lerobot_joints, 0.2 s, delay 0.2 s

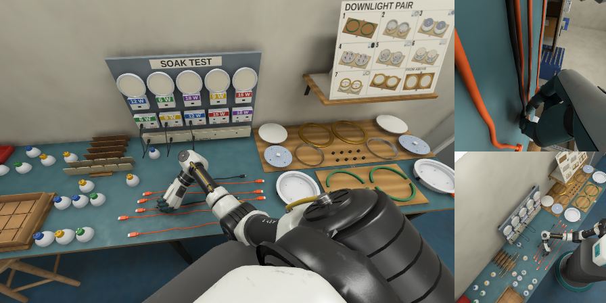R joints 22 -1 68 63 -99 -161, 462 -18 13, 45 70 -56, -84 54 1, 0, tips 15 37 123, 16 59 125, 7 44 66, -9 42 58, -21 41 53. Torso joints 438. Base. Head -36 50. Camera 53 -48 717, 52 -38 -76, -59 -81 0
{"j1.pos": 22.3, "j2.pos": -0.8, "j3.pos": 68.3, "j4.pos": 62.8, "j5.pos": -98.6, "j6.pos": -161.4, "grip.pos": 0, "thumb_x.pos": 14.9, "thumb_y.pos": 37.0, "thumb_z.pos": 123.5, "index_x.pos": 15.7, "index_y.pos": 59.0, "index_z.pos": 124.9, "middle_x.pos": 6.8, "middle_y.pos": 43.9, "middle_z.pos": 65.7, "ring_x.pos": -9.5, "ring_y.pos": 41.5, "ring_z.pos": 57.5, "little_x.pos": -21.3, "little_y.pos": 40.6, "little_z.pos": 53.0, "t1.pos": 438.3, "forward.pos": 0.0, "left.pos": 0.0, "turn_left.pos": 0.0, "pan.pos": -36.0, "tilt.pos": 49.7}

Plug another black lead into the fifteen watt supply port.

{"j1.pos": 16.6, "j2.pos": 2.3, "j3.pos": 84.3, "j4.pos": 67.0, "j5.pos": -100.7, "j6.pos": -150.9, "grip.pos": 0, "thumb_x.pos": 15.9, "thumb_y.pos": 48.1, "thumb_z.pos": 119.5, "index_x.pos": 17.6, "index_y.pos": 46.7, "index_z.pos": 120.8, "middle_x.pos": 6.8, "middle_y.pos": 44.9, "middle_z.pos": 63.2, "ring_x.pos": -10.5, "ring_y.pos": 42.0, "ring_z.pos": 56.6, "little_x.pos": -21.3, "little_y.pos": 41.6, "little_z.pos": 50.7, "t1.pos": 438.3, "forward.pos": 0.1, "left.pos": 0.1, "turn_left.pos": 0.0, "pan.pos": -36.0, "tilt.pos": 49.7}
